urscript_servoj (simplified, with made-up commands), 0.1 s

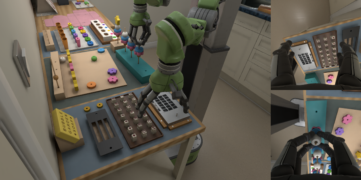R joints -45 -47 71 93 110 160 145, 262 -10 169, -2 -1 -100, 99 16 -2, 5, tips 19 -10 145, 18 11 145, -18 11 146, -18 -11 145. L joints 40 -33 76 66 126 141 -105, 347 424 148, 0 0 -100, 98 -18 0, 126, tips 18 74 147, 18 -74 147, -18 -74 147, -18 74 147. Torso joints 847. Base. Camera 581 799 576, -27 -72 -64, -94 34 2
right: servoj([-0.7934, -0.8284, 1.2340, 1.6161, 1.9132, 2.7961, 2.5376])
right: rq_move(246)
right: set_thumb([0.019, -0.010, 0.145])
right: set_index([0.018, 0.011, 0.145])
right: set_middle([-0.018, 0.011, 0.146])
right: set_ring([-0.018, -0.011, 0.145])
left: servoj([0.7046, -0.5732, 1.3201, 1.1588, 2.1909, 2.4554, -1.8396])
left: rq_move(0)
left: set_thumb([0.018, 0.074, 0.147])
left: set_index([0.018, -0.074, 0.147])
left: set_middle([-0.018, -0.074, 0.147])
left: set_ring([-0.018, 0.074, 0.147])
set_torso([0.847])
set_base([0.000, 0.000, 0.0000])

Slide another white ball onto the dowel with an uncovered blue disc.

right: servoj([-0.7910, -0.7902, 1.1501, 1.6454, 1.9675, 2.7361, 2.5898])
right: rq_move(255)
right: set_thumb([0.018, -0.003, 0.142])
right: set_index([0.019, -0.001, 0.140])
right: set_middle([-0.017, 0.000, 0.141])
right: set_ring([-0.017, 0.002, 0.140])
left: servoj([0.7048, -0.5742, 1.3223, 1.1583, 2.1896, 2.4571, -1.8410])
set_base([0.000, 0.000, -0.0001])
